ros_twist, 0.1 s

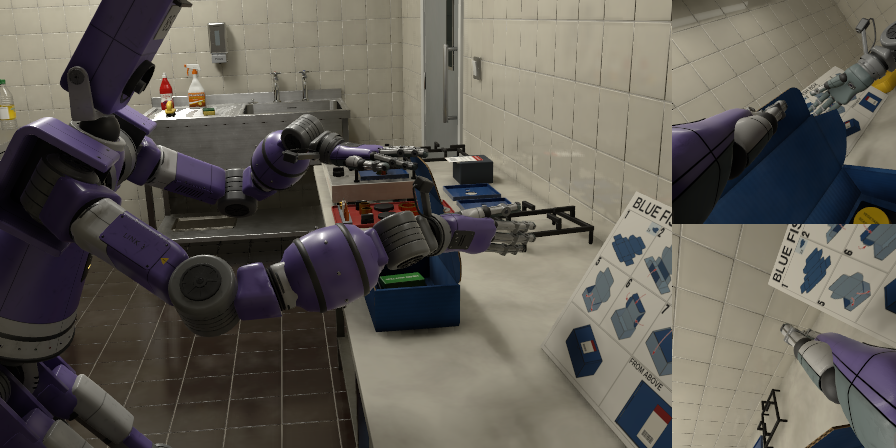R 733 -171 1097, 26 96 12, 91 -21 -36, 29, tips 56 104 74, 27 143 97, 5 153 102, -18 145 97. L 610 25 1075, 44 -31 -84, -69 48 -54, 32, tips 55 -104 74, 26 -140 101, 6 -162 90, -17 -152 86. Base. Camera 419 -1331 1420, 7 96 -28, 100 -8 -4

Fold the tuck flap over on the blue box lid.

right_twist: {linear: {x: 0.000, y: 0.000, z: 0.000}, angular: {x: 0.00, y: 0.00, z: 0.00}}
right_gripper: {position: 0.030}
right_thumb: {thumb_x: 0.000, thumb_y: 0.000, thumb_z: 0.000}
right_index: {index_x: 0.000, index_y: 0.000, index_z: 0.000}
right_middle: {middle_x: 0.000, middle_y: 0.000, middle_z: 0.000}
right_ring: {ring_x: 0.000, ring_y: 0.000, ring_z: 0.000}
left_twist: {linear: {x: 0.089, y: 0.001, z: -0.154}, angular: {x: 0.01, y: -0.68, z: 0.00}}
left_gripper: {position: 0.028}
left_thumb: {thumb_x: 0.000, thumb_y: 0.000, thumb_z: 0.000}
left_index: {index_x: 0.000, index_y: 0.000, index_z: 0.000}
left_middle: {middle_x: 0.000, middle_y: 0.000, middle_z: 0.000}
left_ring: {ring_x: -0.004, ring_y: 0.008, ring_z: 0.011}
cmd_vel: {linear: {x: 0.000, y: 0.000}, angular: {z: 0.00}}
